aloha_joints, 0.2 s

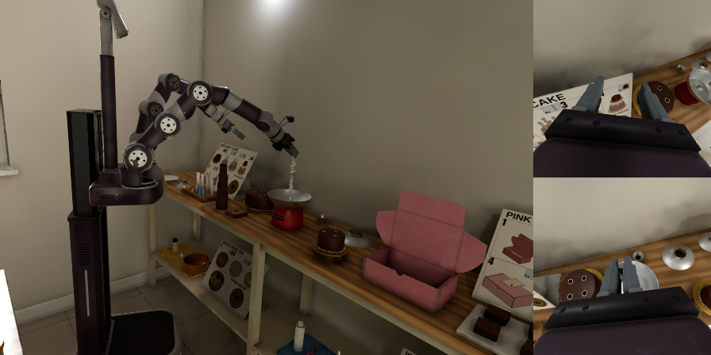R joints 2 40 -10 86 53 21 115, 699 -144 337, 75 26 -61, 33 -94 0, 11. L joints 26 15 8 102 -104 -28 -96, 577 331 350, 80 -11 -59, -13 -99 1, 62. Torso joints 738. Base. Camera 128 -1441 543, 32 92 -23, 95 -31 7
[0.459, 0.257, 0.133, 1.782, -1.812, -0.486, -1.673, 0.66, 0.032, 0.700, -0.177, 1.505, 0.928, 0.368, 2.015, 0.11, 0.738, 0.000, 0.000, 0.000]

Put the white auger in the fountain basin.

[0.458, 0.258, 0.132, 1.781, -1.813, -0.486, -1.672, 0.66, 0.032, 0.701, -0.175, 1.506, 0.933, 0.368, 2.009, 0.00, 0.738, 0.000, 0.000, 0.000]
